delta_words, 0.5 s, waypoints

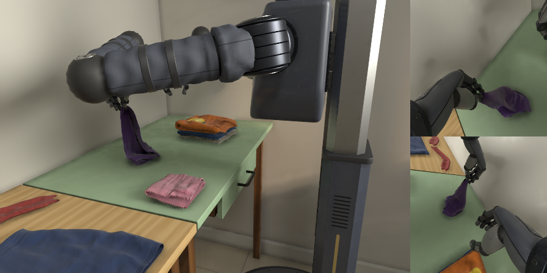R -114 183 1119, 0 100 -1, -98 0 -20, 38, tips 15 20 124, 21 73 125, 4 74 125, -13 74 122, -27 76 109. L -276 199 965, 0 100 -1, 72 -1 -69, 0, tips 15 -48 121, 22 -59 127, 3 -53 125, -12 -49 122, -28 -50 109. Base. Camera 1201, -1 31 95, 100 4 0

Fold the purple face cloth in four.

R left 9 down 16 near 8 cw 1 open 1t500500500i500500500m500500500r500500500l500500500 L left 22 down 34 near 16 tipaway 1 cw 5t505470481i497526488m501510494r500499500l500500500 B500500500
